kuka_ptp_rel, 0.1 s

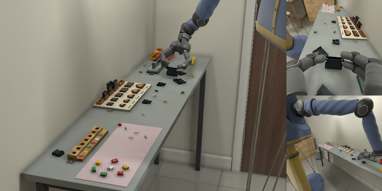R joints -15 87 -56 65 23 66 138, 355 -841 61, 39 71 -59, 90 -44 6, 43, tips 0 -35 160, 15 26 158, -15 36 161. Torso joints 881. Base. Camera 648 1337 722, -6 -93 -35, -100 6 1

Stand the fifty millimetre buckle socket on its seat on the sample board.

PTP_REL {A1 -1.38, A2 0.71, A3 0.64, A4 0.55, A5 1.90, A6 -0.24, A7 1.51}
GRIP(28.6)
